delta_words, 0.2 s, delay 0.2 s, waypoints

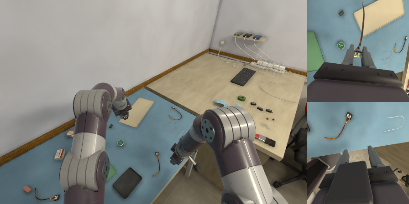R 118 701 417, -7 94 33, 63 -22 75, 60. L -175 607 632, -1 94 35, 87 -16 47, 25. Base. Camera 821, 0 63 78, 100 0 0

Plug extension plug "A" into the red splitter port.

R left 3 tipaway 0 L left 3 down 1 tipaway 0 close 25 B494556588
